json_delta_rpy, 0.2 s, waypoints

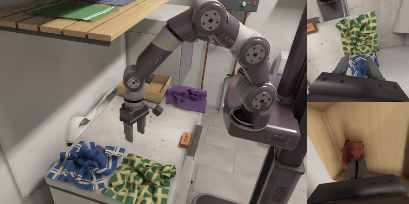R 660 -270 47, 41 1 -91, -91 -1 -41, 11. L 425 336 229, 0 0 -100, 34 94 0, 50. Base. Camera 142 968 812, 27 -79 -54, -94 -34 2

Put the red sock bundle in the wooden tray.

{"right": {"position": {"x": 20.2, "y": 3.0, "z": -4.0}, "rotation": {"roll": -0.3, "pitch": -0.9, "yaw": 0.5}, "grip": 0.08}, "left": {"position": {"x": 0.0, "y": 0.5, "z": -0.2}, "rotation": {"roll": -0.1, "pitch": 0.0, "yaw": 0.0}}, "base": {"forward": -0.5, "left": 0.0, "turn_left": 0.0}}
